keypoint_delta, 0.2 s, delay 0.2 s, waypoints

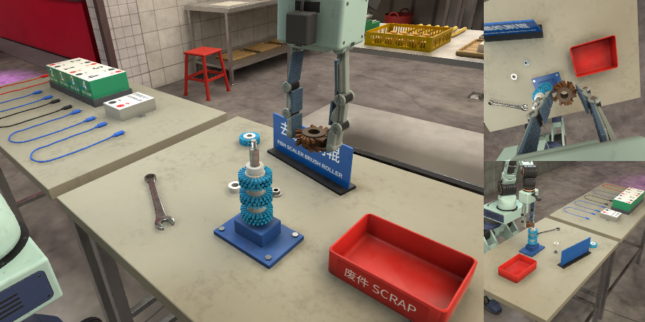R 92 228 490, -2 100 0, 71 1 -70, 57. Base. Camera 468, -3 49 87, 100 6 0

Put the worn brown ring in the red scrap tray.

R568570460511501492497499508 B500500500
